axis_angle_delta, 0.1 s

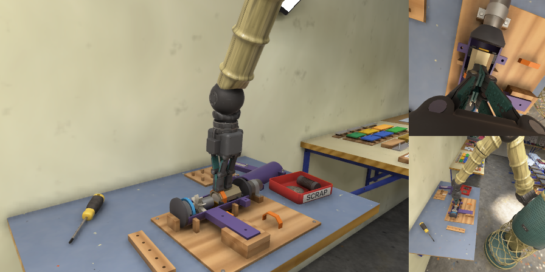R 601 -496 78, 2 0 -100, -88 47 -2, 0. Base. Camera 344 240 411, 38 -89 -25, -92 -39 1

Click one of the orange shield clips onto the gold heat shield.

position: 0.0 0.1 -1.7; rotation: -0.61 0.79 -0.06 0.7
base: 0.0 0.0 0.0
